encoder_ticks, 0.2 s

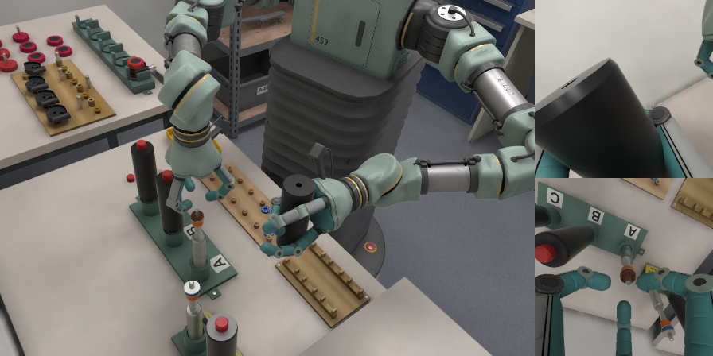R joints 97 -3 -96 42 -116 111 124, 621 14 239, -1 0 -100, 41 91 -1, 34, tips 0 -25 132, 22 12 132, -21 12 132. L joints 81 56 -98 113 -16 -43 -149, 654 193 321, 92 -40 0, -40 -92 0, 30, tips 0 -13 124, 19 -14 147, -28 -14 147. Torso joints 326. Base. Camera 1047 434 871, -61 -39 -69, -59 81 7
3151,2010,953,2531,727,3306,3455,34,0,-25,132,22,12,132,-21,12,132,2966,2681,938,3334,1863,1559,354,30,0,-13,124,19,-14,147,-28,-14,147,326,0,0,2048

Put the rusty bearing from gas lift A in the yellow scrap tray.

3146,1980,949,2476,728,3301,3433,34,0,-26,132,22,12,132,-22,13,132,2972,2681,934,3335,1873,1559,348,36,0,-28,110,18,2,145,-32,-6,146,326,0,0,2048
